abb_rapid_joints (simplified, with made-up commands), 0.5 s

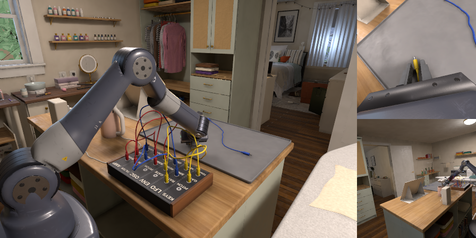R joints 10 56 73 68 44 73, 693 37 21, 50 57 -65, 75 -66 0, 23. Torso joints 459. Base. Camera -20 -544 470, 69 64 -34, 68 -74 -1
MoveAbsJ [9.8,56.1,72.7,67.9,44.3,72.6], v10, fine, tool0;
g_MoveTo 22.6;
Set_torso [459.0];
Set_base [0.0,0.0,0.0];

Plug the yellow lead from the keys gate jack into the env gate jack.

MoveAbsJ [9.8,56.2,72.6,67.5,44.4,72.7], v10, fine, tool0;
g_MoveTo 0.0;
Set_base [0.0,-0.1,0.0];
